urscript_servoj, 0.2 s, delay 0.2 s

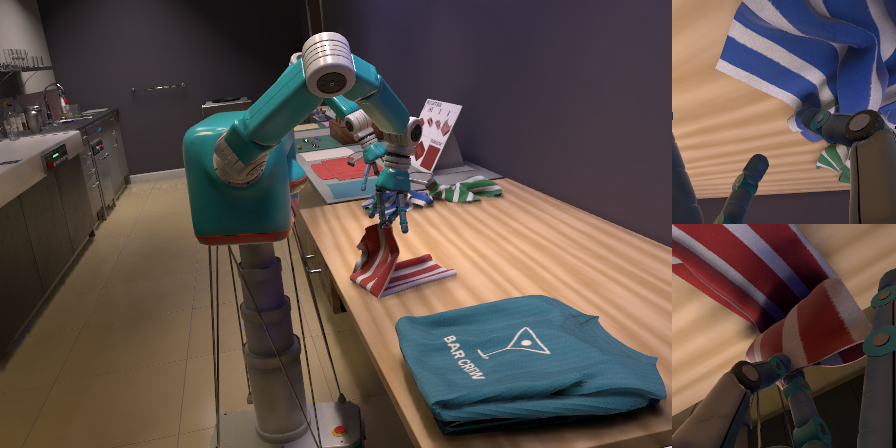R joints 126 61 -129 116 -54 66 28, 357 -263 945, -26 -10 -96, -88 -39 28, 0, tips 0 -3 124, 83 0 119, 0 7 128, -76 0 122. L joints 128 89 -148 130 77 -29 0, 409 343 907, 38 -19 -91, -39 85 -35, 39, tips 0 26 123, 96 0 108, 0 -26 123, -96 0 108. Torso joints 400. Base. Camera 277 -1614 1357, -3 96 -29, 99 0 -11
servoj([2.1919, 1.0577, -2.2568, 2.0318, -0.9381, 1.1481, 0.4832]) # right
rq_move(255) # right
set_thumb([0.000, -0.003, 0.124]) # right
set_index([0.083, 0.000, 0.119]) # right
set_middle([0.000, 0.007, 0.128]) # right
set_ring([-0.076, 0.000, 0.122]) # right
servoj([2.2322, 1.5474, -2.5784, 2.2690, 1.3458, -0.5127, 0.0083]) # left
rq_move(176) # left
set_thumb([0.000, 0.026, 0.123]) # left
set_index([0.096, 0.000, 0.108]) # left
set_middle([0.000, -0.026, 0.123]) # left
set_ring([-0.096, 0.000, 0.108]) # left
set_torso([0.400])
set_base([0.000, 0.000, 0.0000])

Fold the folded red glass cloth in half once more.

servoj([2.2161, 1.1292, -2.2940, 2.0988, -0.9631, 1.1372, 0.5266]) # right
set_thumb([0.000, 0.029, 0.095]) # right
set_index([0.085, 0.000, 0.117]) # right
set_middle([0.000, -0.044, 0.079]) # right
servoj([2.2242, 1.5346, -2.5734, 2.2558, 1.3628, -0.5019, -0.0109]) # left
set_ring([-0.097, 0.000, 0.108]) # left
set_base([0.000, -0.002, 0.0400])
